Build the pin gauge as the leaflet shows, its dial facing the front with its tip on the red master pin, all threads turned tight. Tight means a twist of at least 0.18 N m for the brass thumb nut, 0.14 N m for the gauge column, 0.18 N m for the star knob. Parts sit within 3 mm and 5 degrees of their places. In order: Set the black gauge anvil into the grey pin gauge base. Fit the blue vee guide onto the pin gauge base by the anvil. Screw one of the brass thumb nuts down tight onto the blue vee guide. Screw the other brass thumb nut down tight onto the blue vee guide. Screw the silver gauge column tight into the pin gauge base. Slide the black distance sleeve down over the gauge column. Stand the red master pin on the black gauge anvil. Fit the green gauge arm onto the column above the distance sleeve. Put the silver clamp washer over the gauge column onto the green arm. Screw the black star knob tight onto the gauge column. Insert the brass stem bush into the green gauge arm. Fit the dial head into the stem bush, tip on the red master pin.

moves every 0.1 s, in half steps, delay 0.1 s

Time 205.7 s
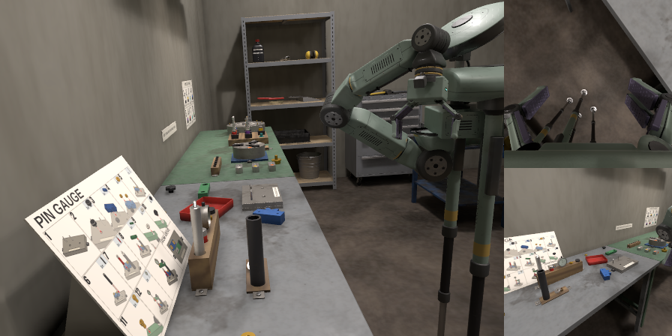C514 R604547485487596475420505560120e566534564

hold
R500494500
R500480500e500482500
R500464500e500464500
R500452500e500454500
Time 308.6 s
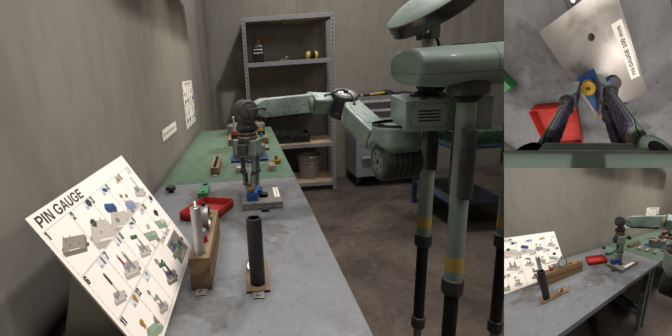C514 R492592571500600500583500444023e579533595

hold
hold
hold
R500500500500450500517
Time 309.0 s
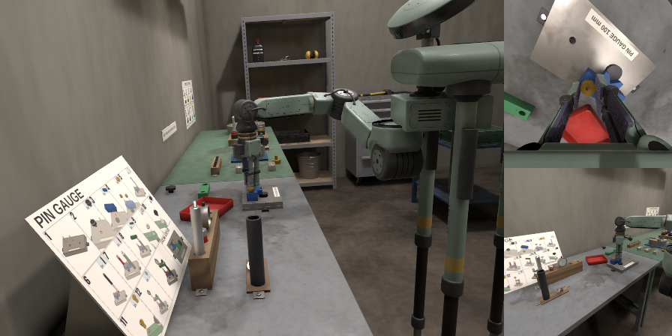C514 R492592571500600500561500421023e578534596

R500500500500400500500
R498498500500380500500
R500500500500378500500e493538511
R500500500500380500500
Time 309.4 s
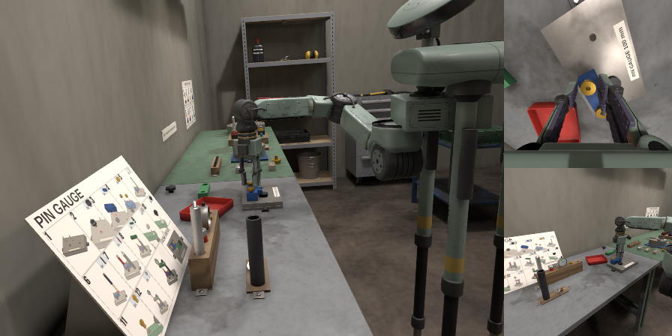C514 R492592571500600500594500467039e578538597

R500500500500378500500
R500500500500376500500
R500502500500376500500
R500500500500378500500e500500500
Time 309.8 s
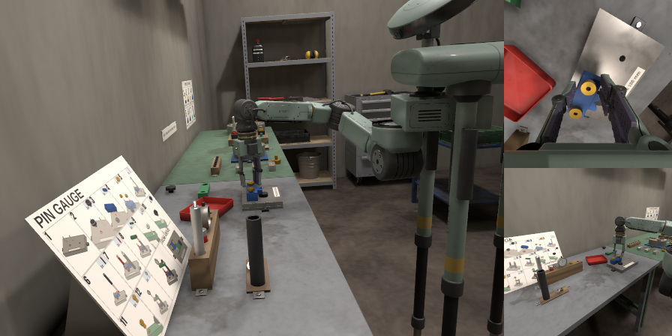C514 R492592571500600500585500553041e576545599

R500500500500380500500
R500498500500380500500
R500500500500378500500e504498501
R500502500500376500500
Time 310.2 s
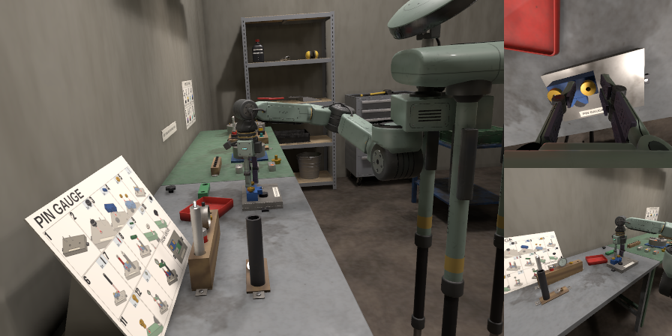C514 R492591571500600500513500599041e576547599

R500500500500378500500e502498500
R500500500500378500500e502492498
R500500500500378500500
R500500500500376500500e500510502
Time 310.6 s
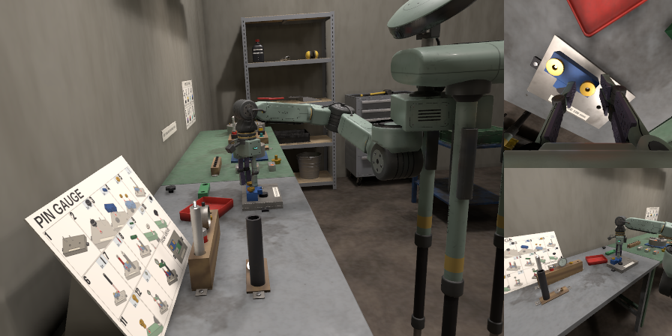C514 R492592571500600500430500572041e576546599

R500500500500378500500e502492498
R500500500500376500500
R502500500500380500500
R500502500500376500500e504498501
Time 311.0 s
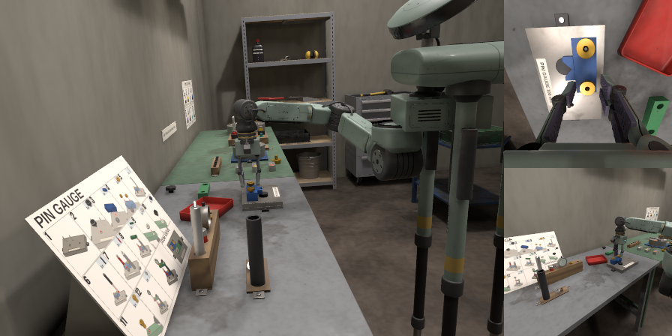C514 R492591570500600500400500490041e576546599

R498500500500378500473e502490498
R500498500500378500500
R500500500500392500500e502492498
R500500500500476500500e510466494
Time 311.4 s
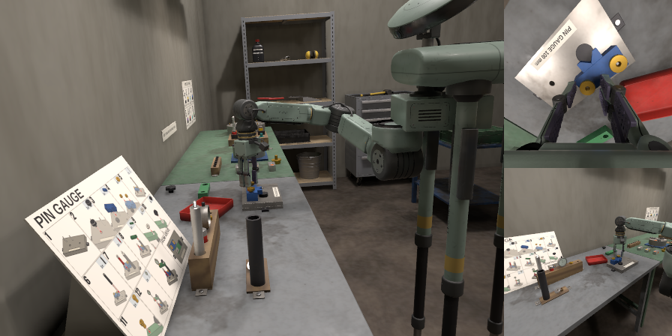C514 R492592570500600500446500416037e576547599

R500498500500568500500
R500498498500614500500
R500498498500622500500e503482495
R500498498500622500500
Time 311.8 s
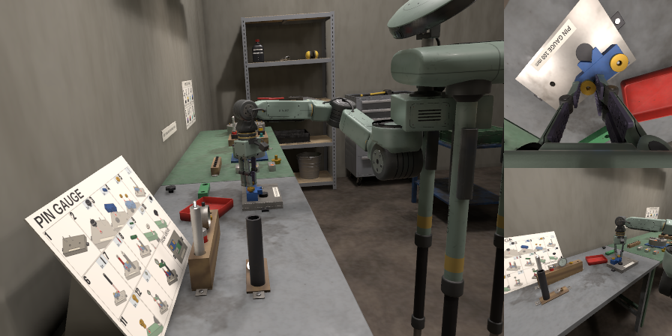C514 R492592571500600500427500432024e577541598

R498498498500622500500
R498498498500622500500
R498498498500622500500e504476493
R498498498500622500500e500502502
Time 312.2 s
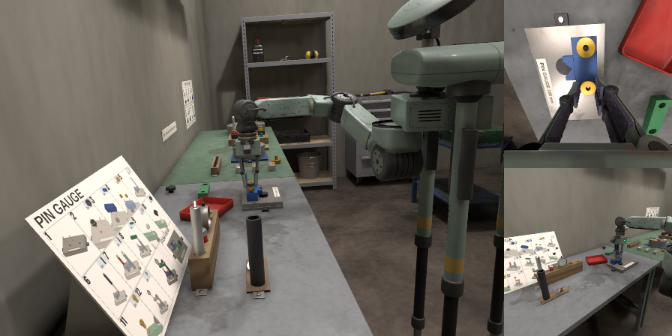C514 R492592571500600500401500514024e578536596

R497498497500620500500e498506502
R497498497500624500500e498502500
R496498499500622502500e500500500
R496498499500622502500e500498500
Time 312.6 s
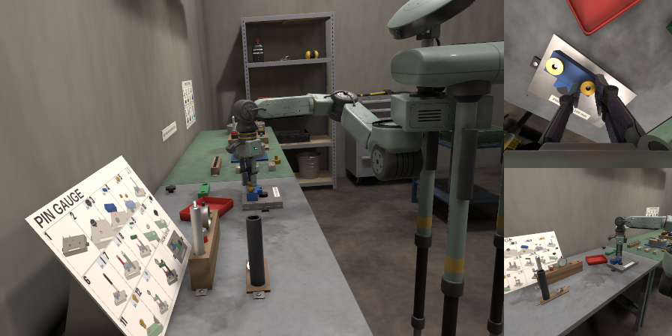C514 R492592571501600500450500586024e578535596

R496498499500622502500e500506502
R496498499500622502500
R496498499500622500500e498504502
R496498501500622500500e498502502
